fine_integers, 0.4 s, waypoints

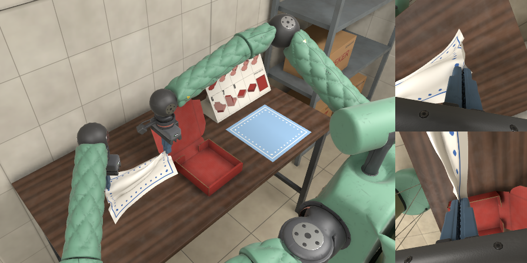R 643 230 304, 0 0 -100, 100 -3 0, 2. L 658 476 303, 0 0 -100, 73 68 0, 2. Base. Camera -81 777 1214, 53 -51 -68, -70 -72 0
64312,23005,30362,-22571,-21818,-38,210,65849,47569,30261,-12483,-28799,-33,181,0,0,0

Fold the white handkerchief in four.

64373,23024,30280,-22575,-21811,-64,548,65936,47598,30173,-12480,-28810,-60,161,-1,0,-1
